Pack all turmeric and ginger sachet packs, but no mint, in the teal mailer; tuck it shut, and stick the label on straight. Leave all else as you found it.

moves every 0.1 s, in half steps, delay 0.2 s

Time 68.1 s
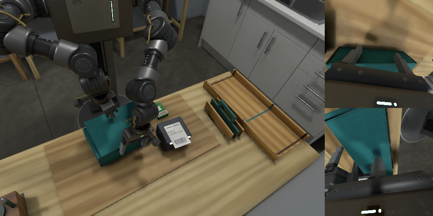C551 R470679381517598511445501583000e400587378 L493697355480597486419475446090e513610426

R491556516 L585464566501536516487
R494550511 L602490581500542520500
R498538506 L602496584497542520494
R498522503 L599496584494544521500
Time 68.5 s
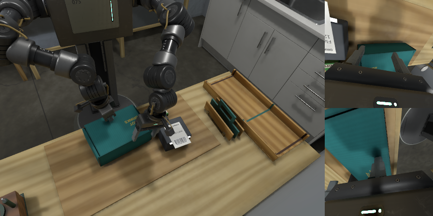C551 R467690384517598511443501582000e399594376 L505685363471595491413470460077e527598431

R499508502 L599494584490548523494e600506563
L599494582484552525500e592518564
Re503496502 L602496581477554528494e584520565
L603498580471556528500e573520562
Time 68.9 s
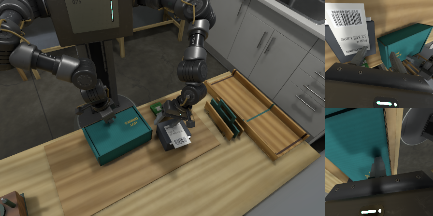C551 R467693384518598511443501582000e399598376 L524684379456590497411456490065e548596443

L602496577464556531494
L601496576458558533500
L598496573453556532495
L593496570454550528500
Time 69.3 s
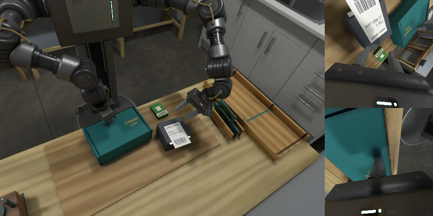C551 R467693384517598511443501582000e399597376 L544683395438579499425442532053e563600455

L578496559459540524500
L548498536475524516500
L519500514490512507500
hold
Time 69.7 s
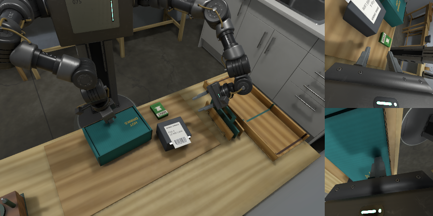C551 R467693384517598511443501582000e399597376 L561682407424565499452445568048e571605464

hold
hold
hold
R499476504498496499500
